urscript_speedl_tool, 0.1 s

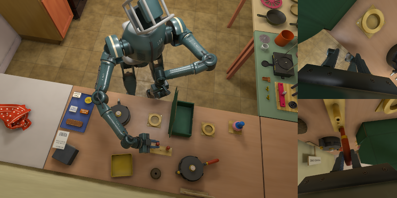R 82 1181 189, 82 57 3, -3 0 100, 21. L 106 1212 539, 5 99 -13, -93 0 -37, 50. Base. Camera 1335, 2 92 38, 100 -3 0

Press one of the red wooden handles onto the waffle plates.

speedl(in_tool([0.000, 0.000, 0.000, 0.00, 0.00, 0.00]), a=5) # right
rq_move(254) # right
speedl(in_tool([0.000, 0.000, 0.000, 0.00, 0.00, 0.00]), a=5) # left
rq_move(138) # left
set_base([-0.026, -0.021, -0.16])
